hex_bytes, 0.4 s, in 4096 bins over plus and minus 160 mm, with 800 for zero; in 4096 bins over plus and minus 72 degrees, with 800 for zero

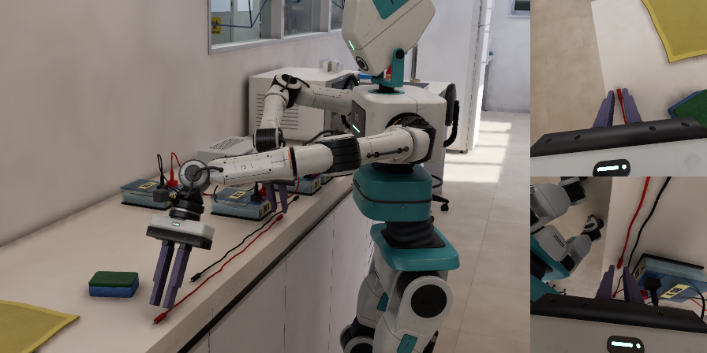R 48 578 1754, 15 86 48, -95 0 30, 20. L -197 579 1156, -22 87 -45, -90 0 44, 20. Base. Camera 1538, 0 27 96, 100 -1 0

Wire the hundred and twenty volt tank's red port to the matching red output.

8887FF8EC808803801D7777880B8ED8077FF7F7D7E800800800
